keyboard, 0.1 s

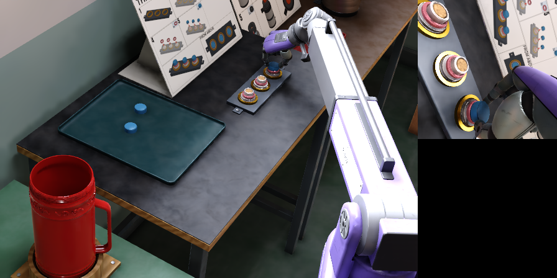R 310 1149 1746, 15 92 35, -97 7 21, 8, tips 14 28 121, 17 69 123, 7 33 71, -8 29 65, -17 31 57. Base. Camera 1200, 6 64 76, 100 -10 0

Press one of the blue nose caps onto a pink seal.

> f2 x8 thumb 0 2 0 index 1 -1 -1
